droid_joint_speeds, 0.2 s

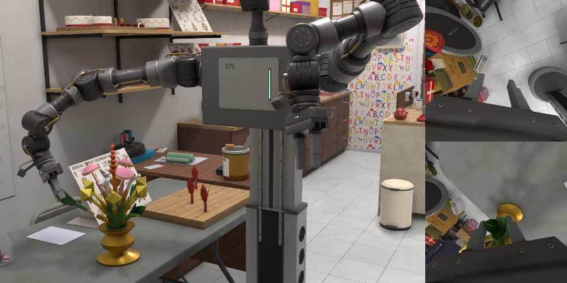R joints 80 69 -121 59 -55 45 115, 397 -608 250, 0 48 -88, -50 -76 -41, 42. L joints 125 39 -126 117 -72 0 -57, 534 341 498, 29 17 -94, -57 -76 -31, 51. Torso joints 933. Base. Camera 1615 702 769, -85 -48 -19, -49 87 -2

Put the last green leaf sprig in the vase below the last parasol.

[-0.04, 0.02, 0.00, -0.02, 0.03, 0.02, -0.03, 0.71, 0.00, 0.00, 0.00, 0.00, 0.00, 0.00, 0.00, 0.54, 0.000, 0.000, 0.000, 0.00]
